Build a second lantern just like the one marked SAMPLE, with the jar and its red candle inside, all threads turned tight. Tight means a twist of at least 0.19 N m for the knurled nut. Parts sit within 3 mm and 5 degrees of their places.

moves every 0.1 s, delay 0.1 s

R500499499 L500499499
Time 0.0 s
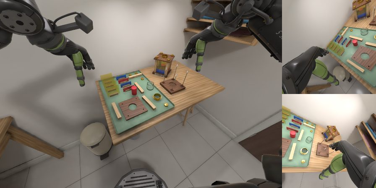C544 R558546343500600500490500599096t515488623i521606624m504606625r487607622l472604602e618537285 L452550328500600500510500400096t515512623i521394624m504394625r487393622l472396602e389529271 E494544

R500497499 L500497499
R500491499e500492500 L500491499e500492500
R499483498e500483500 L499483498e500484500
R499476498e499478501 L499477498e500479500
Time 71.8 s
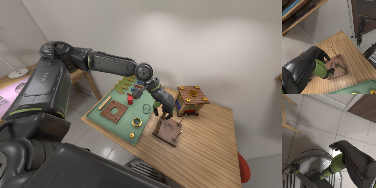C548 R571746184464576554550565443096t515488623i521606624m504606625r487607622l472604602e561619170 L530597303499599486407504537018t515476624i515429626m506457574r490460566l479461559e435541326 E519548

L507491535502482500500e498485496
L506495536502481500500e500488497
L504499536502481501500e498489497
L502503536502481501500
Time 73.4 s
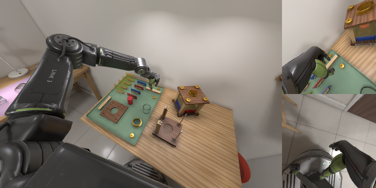C548 R571746184464576554550565443096t515488623i521606624m504606625r487607622l472604602e561619169 L527615369503600498428501430018t515476624i515429626m506457574r490460566l479461559e442537327 E519548

L485525535501483502500e508525505
L485524533501484501500e509522504
L487521528501486501500
L490515521501489502500
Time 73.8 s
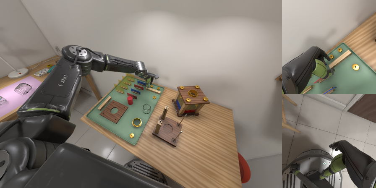C548 R571745184464576554550565443096t515488623i521606624m504606625r487607622l472604602e561619169 L521625384501600499447500415018t515476624i515429626m506457574r490460566l479461559e446545329 E519548

L494508511501494501500
L498502503
hold
hold
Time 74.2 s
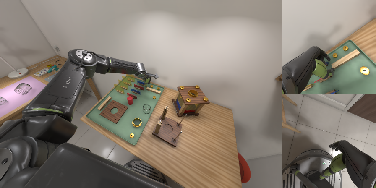C548 R571745184464576554550565443096t515488623i521606624m504606625r487607622l472604602e561619169 L519629388500600500454500411018t515476624i515429626m506457574r490460566l479461559e449549329 E519548

hold
hold
L500498500
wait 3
L501504499
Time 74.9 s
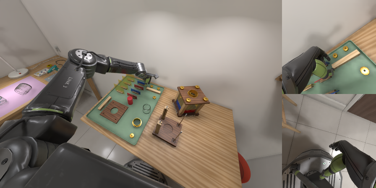C548 R571745184464576554550565443096t515488623i521606624m504606625r487607622l472604602e561619169 L519628389500600500454500411018t515476624i515429626m506457574r490460566l479461559e449549329 E519548

L503508498500501500500
L503511499
L501513500
L500515499
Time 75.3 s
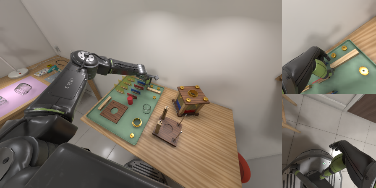C548 R571745184464576554550565443096t515488623i521606624m504606625r487607622l472604602e561619169 L520632388500600500453500412018t515476624i515429626m506457574r490460566l479461559e450551329 E519548

L500514499
L499511499
L499508500
L500505500
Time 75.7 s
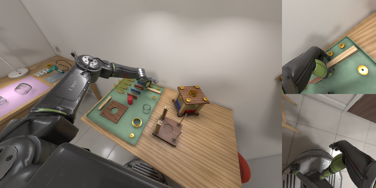C548 R571745184464576554550565443096t515488623i521606624m504606625r487607622l472604602e561619169 L520638388500600500453500412018t515476624i515429626m506457574r490460566l479461559e451555329 E519548

hold
L500502499t500501500
hold
Li499499500
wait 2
L499499499
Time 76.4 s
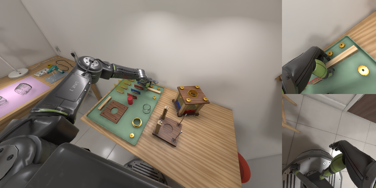C548 R571746184464576554550565443096t515488623i521606624m504606625r487607622l472604602e561619170 L520639389501600500453500412019t515477624i515430625m506457574r490460566l479461559e452556329 E519548

L499496498t500496500i500504500
L499496499
Li500505500
Lt499497500i500505500
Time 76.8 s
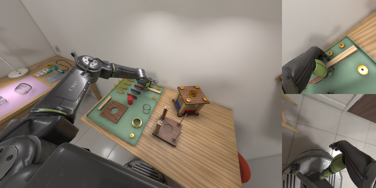C548 R571745184464576554550565443096t515488623i521606624m504606625r487607622l472604602e561619169 L520638388500600500453500412014t515474624i515433625m506457574r490460566l479461559e451555329 E519548

Lt500497500i501505500
Lt500497500i501505500
Lt500497500i500505500
Lt500501500i500501500
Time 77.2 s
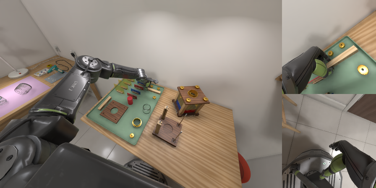C548 R571745184464576554550565443096t515488623i521606624m504606625r487607622l472604602e561619169 L520638388500600500453500412009t515471624i516438626m506457574r490460566l479461559e451555329 E519548

Lt500498500i500503499m500500499r500500499l500500499
Lm500500498r500500498l500500498
Lt500495499i500504499m500500497r500500497
hold
Lt500496499l500499499
L500497499m500500499
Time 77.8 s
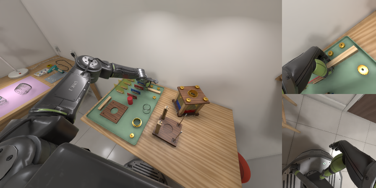C548 R571745184464576554550565443096t515488623i521606624m504606625r487607622l472604602e561619169 L520638388500600500453500412008t515471624i515439626m506456571r490460563l479461557e451555329 E519548

L501489499e500491500
L503479498e499485500
L506469496e498481499
L509464494e499479499
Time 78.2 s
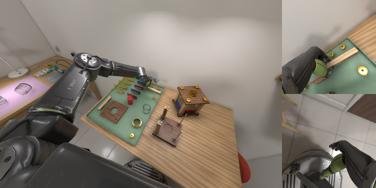C548 R571745184464576554550565443096t515488623i521606624m504606625r487607622l472604602e561619169 L520634388500600500453500412008t515471624i515439626m506456571r490460563l478460557e451552329 E519548

L514464492
L519466489
L524471486
L527474485
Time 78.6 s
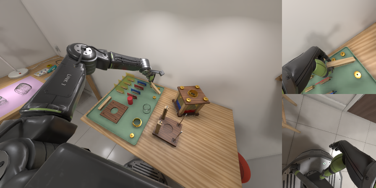C548 R571745184464576554550565443096t515488623i521606624m504606625r487607622l472604602e561619169 L526618384500600500453500412008t515471624i515439626m506456571r490460563l478460557e452543329 E519548

L528470485e518482497
L526466486
L521466488
L514471491
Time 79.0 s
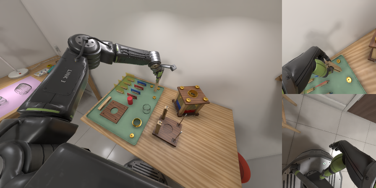C548 R571746184464576554550565443096t515488623i521606624m504606625r487607622l472604602e561619169 L538606378500600500453500412008t515471624i515439626m506456571r490460563l478460557e458536327 E519548

L507482496
hold
L499499500
hold
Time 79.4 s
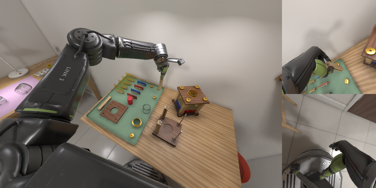C548 R571746184464576554550565443096t515488623i521606624m504606625r487607622l472604602e561619170 L542598376500600500453500412008t515471624i516440625m506456571r490460563l478460557e461533326 E519548

hold
hold
hold
hold
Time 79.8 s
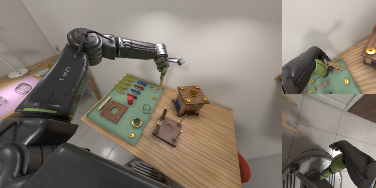C548 R571746184464576554550565443096t515488623i521606624m504606625r487607622l472604602e561619170 L542598375500600500453500412007t515470624i516440625m506456571r490460563l478460557e461533326 E519548

L498499500
hold
L499499500
hold
